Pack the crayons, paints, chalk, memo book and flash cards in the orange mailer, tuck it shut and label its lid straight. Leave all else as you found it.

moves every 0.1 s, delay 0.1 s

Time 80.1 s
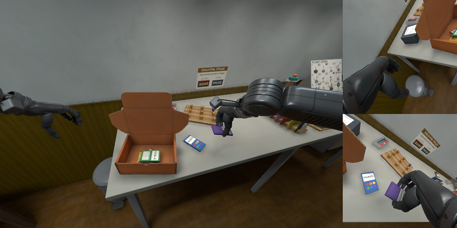C534 R545578338501600502506498600045t515515624i521575625m504575625r487572622l473571609e613529273 L397575335500600500460500408064t515493624i521414626m504414625r487413622l474418611e365555244

R442499476500511501500e454477531
R442500478500509500500e448477530
R441500480500505500500e446482528
R441501483e446487525
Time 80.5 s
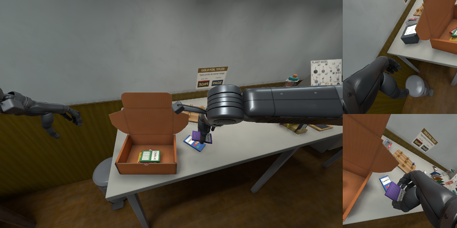C534 R525579330501600502518498598045t515515624i521575625m504575625r487572622l473571609e599522282 L397575335500600500460500408064t515493624i521414626m504414625r487413622l474418611e365555244

R441501487499498501500e445492522
R439502489500495501500e446495519
R439503492500492501500e447499516
R439504495500490501500e448501513
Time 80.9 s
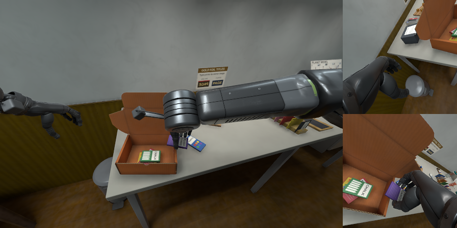C534 R498580325501600502513498599045t515515624i521575625m504575625r487572622l473571609e573518292 L397576335500600500460500408064t515493624i521414626m504414625r487413622l474418611e365555244

R439503497500488501500t499509499m500498500r500498499
R443503497501488501500
R464502497501492500500
R486500498
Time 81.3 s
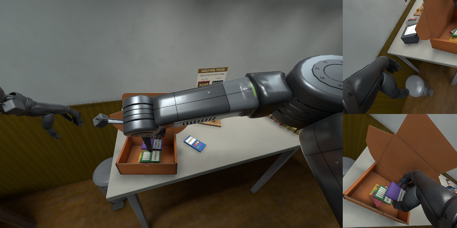C534 R477582324501600502499498600045t514515624i521575625m504575626r487571621l473571609e556520296 L398576335500600500460500408064t515493624i521414626m504414625r487413622l474418611e366555245

hold
R503499499500500501500
R502499499
R501509501
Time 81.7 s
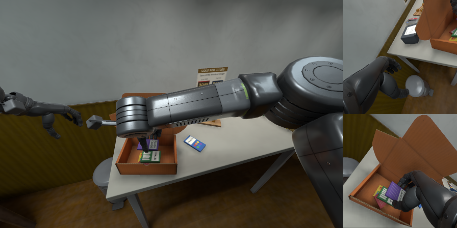C534 R476582324500600502498498600045t514515624i521575625m504575626r487571621l473571609e556520296 L398576335500600500460500408064t515493624i521414626m504414625r487413622l474418611e365555245

R501526504
R501538504e494518508
R501538502e494516507
R501529500t501508499m500497499r501500500
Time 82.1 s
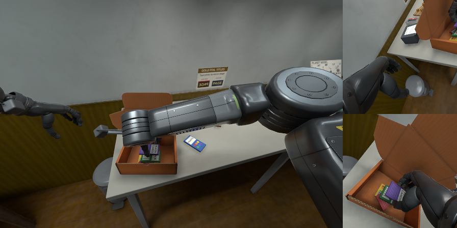C534 R476594325500600502498498600045t514515624i521575625m504575626r487571621l473571609e555526298 L398576335500600500460500408064t515493624i521414626m504414625r487413622l474418611e366555244

R501521499
R501514499
hold
R501502500
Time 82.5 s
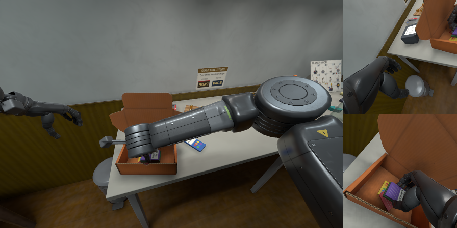C534 R476600326500600502498498600044t514515624i521575625m504575625r488570621l473571609e554529300 L398576335500600500460500408064t515493624i521414626m504414625r487413622l474418611e366555245

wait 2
R501501499t500507500i500497500m500498500
R501500499t500502500i500499500m500499500
R501499499t500499500i500501500m500501500l500501500
Rt500499500i500502500m500502500r500502500l500502500
R502499499t500498500i500502500m500502500r500503500l500503500
Rt500498500i500503500m500503500r500504500l500503500
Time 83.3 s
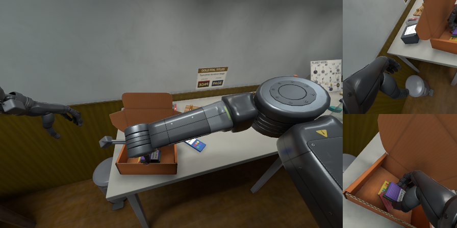C534 R476600326500600502498498600048t514513624i521576625m504576625r488571621l473572609e553529299 L398576335500600500460500408064t515493624i521414626m504414625r487413622l474418611e366555245

Rt500495500i500506500m500507500r500508500l500507500
Ri500507500m500507500r500511501l501510500
Rt501498500r500510501l500512500
hold
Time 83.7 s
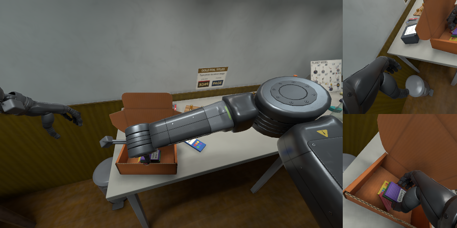C534 R477600326500600502498498600059t514509624i521583625m504583625r488583622l473583610e554529299 L398576335500600500460500408064t515493624i521414626m504414625r487413622l474418611e366555244

R501486498t501497500i500504500m500504500r499505500l500507499
R501464497t500494500i500507500m500507500r499507500
R505451495501496500500t500494500l500503499e512476490
R514454492500490500500r500504500l500503499e525477489
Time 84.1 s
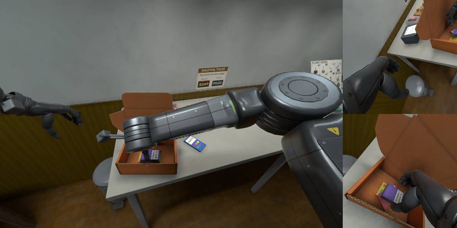C534 R477592325500600502498498600068t515505624i521589625m504589625r487589622l473590609e555527298 L398576335500600500460500408064t515493624i521414626m504414625r487413622l474418611e366555244

R522469491500484500500e537486491
R526481492500480500500l500502499
R527491493500479500500l500501500
R527495494500479500500
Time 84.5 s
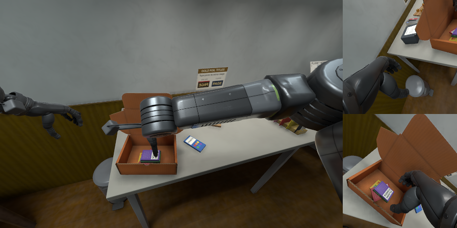C534 R484581323500600502476498597073t515503624i521590625m504591625r487591622l473592608e568521295 L398576335500600500460500408064t515493624i521414626m504414625r487413622l474418611e365555245

R527496495500479500500
R528497496500479500500
R528497497499479500500
R528498497499479500500
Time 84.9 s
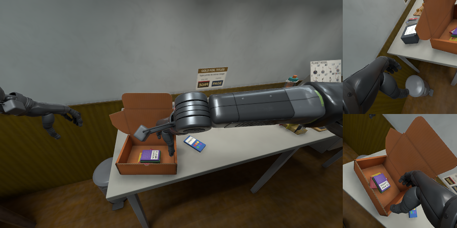C534 R495580321499600502450498587073t515502624i521590625m504591625r487591622l473593608e585525292 L397576335500600500460500408064t515493624i521414626m504414625r487413622l474418611e365555245

R528499499500479500500e535513485
R528500499500480500500
R528499500500479500500
R528499500500479500500
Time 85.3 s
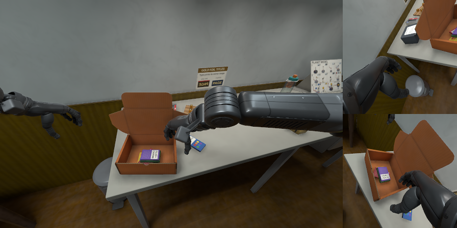C534 R505580321499600501428498569073t515502624i521590625m504591625r487591622l473593608e600530286 L397576335500600500460500408064t515493624i521414626m504414625r487413622l474418611e365555244

R528500501500479500500
R528502502500479500500
R527502503500479500500
R526502504500479500500
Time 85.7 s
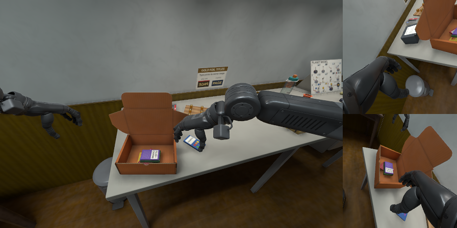C534 R516580321498600501411498546073t515502624i521590625m504591625r487591622l473593608e609537281 L397575335500600500460500408064t515493624i521414626m504414625r487413622l474418611e365555244

R525502506500479500500
R524504507500479499500
R523505509500479499500
R522506511501479500500e498509504
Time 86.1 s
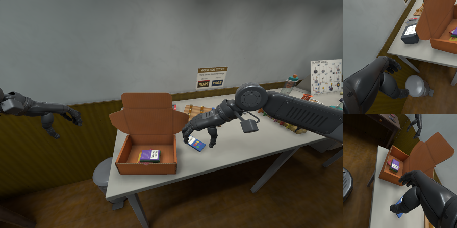C534 R525582324498600500402498520073t515502624i521590625m504591625r487591622l473593608e613544279 L397576335500600500460500408064t515493624i521414626m504414625r487413622l474418611e365555244

R520506513500479500500
R519508515500479500500
R517508517500478500500
R514509518501479500500
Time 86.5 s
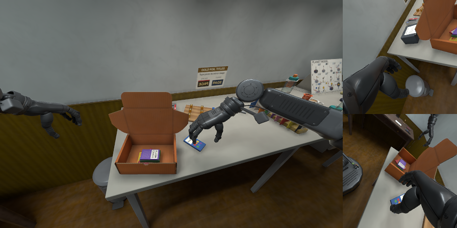C534 R533585331498600499401498488073t515502624i521590625m504591625r487591622l473593608e611549282 L397575335500600500460500408064t515493624i521414626m504414625r487413622l474418611e365554244

R511508519501479500500
R508508520500479499500
R504508520500479499500
R500507521500479499500e464500523
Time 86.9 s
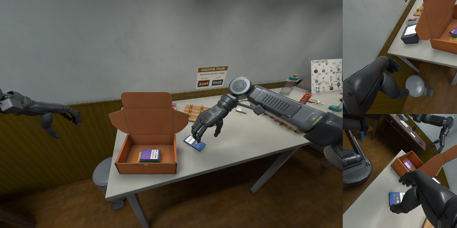C534 R536588338498600499407498464073t515502624i521590625m504591625r487591622l473593608e604551288 L397575335500600500460500408064t515493624i521414626m504414625r487413622l474418611e365554244

R498506521501479500500e461498523
R495505522501479500500
R493506522501479500500
R490506523500480499500
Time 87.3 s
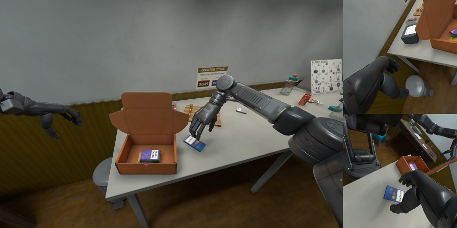C534 R535591346498600499421498439073t515502624i521590625m504591625r487591622l473593608e589551296 L397575335500600500460500408064t515493624i521414626m504414625r487413622l474418611e365555244

R491504517500484499500
R495501508
R500499501501497500500
hold
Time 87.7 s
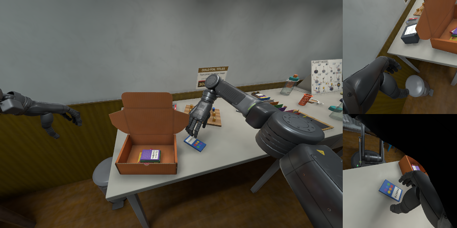C534 R532592352499600498433498426073t515502624i521590625m504591625r487591622l473593608e571551302 L397576335500600500460500408064t515493624i521414626m504414625r487413622l474418611e366554244

hold
hold
hold
R495513493
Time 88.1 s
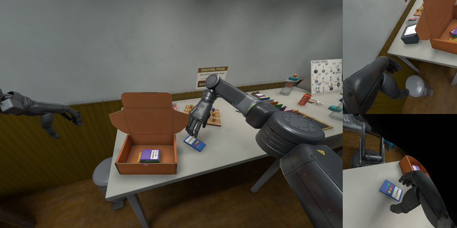C534 R532592352499600499434499425073t515502624i521590625m504591625r487591622l473593608e571551302 L397575335500600500460500408064t515493624i521414626m504414625r487413622l474418611e365554244

R491527486
R491533485
R494527490e508512498
R497521494
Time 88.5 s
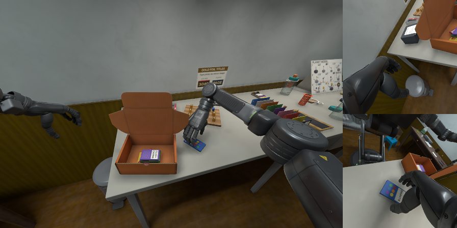C534 R529602348499600499434499425073t515502624i521590625m504591625r487591622l473593608e575556301 L397575335500600500460500408064t515493624i521414626m504414625r487413622l474418611e365554244

R499516497
R500509498
R501503499
R501501499500499500500
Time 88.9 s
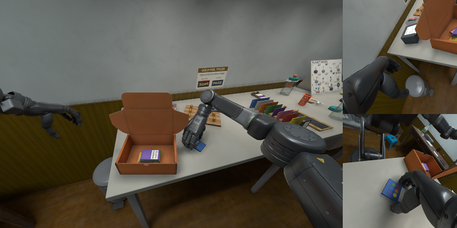C534 R528608348499600499434499425073t515502624i521590625m504590625r487591622l473593608e576559301 L397576335500600500460500408064t515493624i521414626m504414625r487413622l474418611e365555244

hold
hold
Rt499507500i500494500m500495500r500495500l500495501
Rt499512500i500488500m500489500r500489500l500489501
